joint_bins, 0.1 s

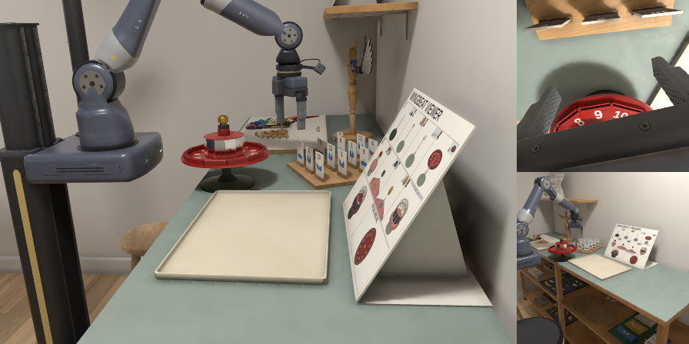R joints -6 43 78 0 60 154, 556 51 158, -1 -1 -100, 53 -85 0, 104. Torso joints 585. Base. Camera 627 -1249 398, -12 95 -28, 99 11 -5

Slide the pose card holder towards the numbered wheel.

127 140 113 128 131 139 242 128 128 128 128
